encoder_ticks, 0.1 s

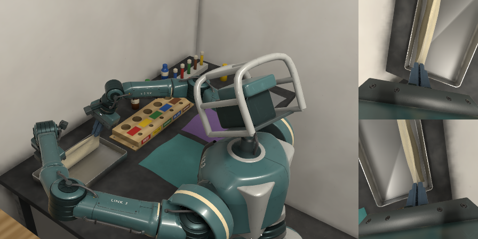R joints 94 15 -90 62 -94 71 -43, 641 -43 97, 34 19 -92, 94 -2 34, 2. L joints 101 31 -101 67 -81 65 -57, 649 172 97, 34 -20 -92, -94 1 -34, 2. Torso joints 294. Base. Camera -256 798 1031, 43 -69 -58, -83 -55 4
3121,2220,1024,2758,979,2858,1564,2,3192,2399,893,2812,1126,2787,1398,2,294,0,0,2048

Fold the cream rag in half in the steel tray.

3113,2243,1015,2815,965,2848,1600,0,3190,2422,884,2860,1113,2771,1424,0,294,0,0,2048
